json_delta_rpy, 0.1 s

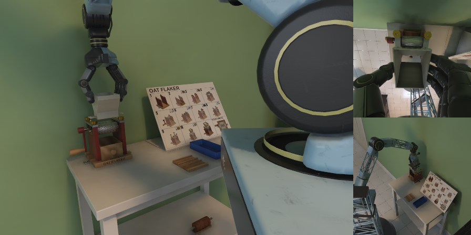R 561 -533 1057, 0 -2 -100, -78 -63 1, 74, tips 0 -52 176, 30 46 178, 0 46 178, -30 46 178. Base. Camera 216 295 1155, 9 -97 -22, -100 -9 -4

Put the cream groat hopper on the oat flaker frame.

{"arm": {"position": {"x": 6.8, "y": -8.7, "z": -0.6}, "grip": 0.39}}
